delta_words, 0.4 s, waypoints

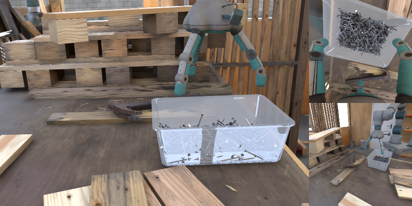R 123 182 695, 0 100 -3, -97 1 23, 184, tips 0 -109 176, 94 55 177, -95 55 176. Camera 328, -1 32 95, 100 3 0

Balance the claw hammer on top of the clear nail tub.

R left 65 away 67 tipnear 1 cw 16 tipleft 1 close 15t500511502i483490502m517491502
